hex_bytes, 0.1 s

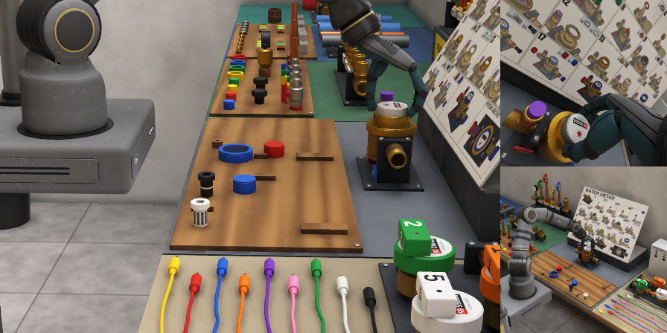R 222 331 1249, 0 100 2, 92 1 -39, 50, tips 13 6 105, 20 69 106, 6 68 105. Base. Camera 1264, 0 32 95, 100 0 0

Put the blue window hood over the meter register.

80080080080080080059C800800800800800800800800800800800800
